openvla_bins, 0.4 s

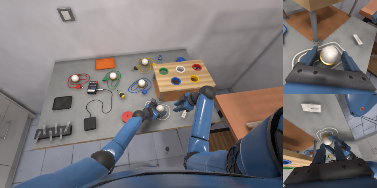R 211 80 841, -45 38 81, -29 80 -53, 30. L 126 100 949, 63 -13 77, 64 64 -43, 79. Base. Head -11 57. Camera 1731, 0 -55 -83

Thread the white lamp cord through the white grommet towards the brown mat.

128 128 128 128 128 128 82 129 131 134 128 127 129 106 128 128 128 128 128
